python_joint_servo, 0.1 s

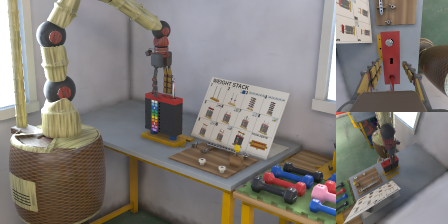R joints 23 -6 28 102 0 55 71, 468 -182 955, 1 -1 -100, -100 5 -1, 68. Torso joints 91. Base. Camera -1257 -1561 1562, 75 58 -30, 62 -79 1
arm.servo_j([0.395, -0.098, 0.495, 1.777, -0.002, 0.951, 1.231])
arm.gripper.move(0.068)
torso.move(0.091)
base.move(0.000, 0.000, 0.000)

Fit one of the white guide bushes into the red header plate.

arm.servo_j([0.420, -0.174, 0.486, 1.837, -0.001, 0.978, 1.206])
